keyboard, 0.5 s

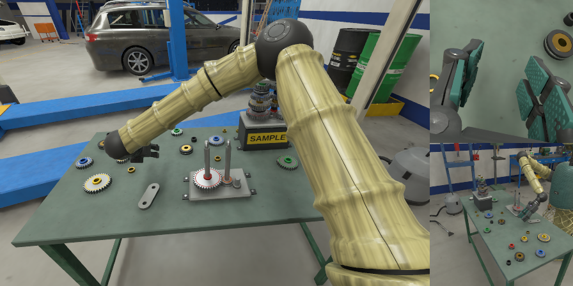R -270 481 620, 1 68 73, 100 -1 -1, 51. Base. Head -11 35. Camera 584, 0 58 82, 100 0 0

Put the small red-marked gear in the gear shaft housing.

> a97 f7 w96 e2
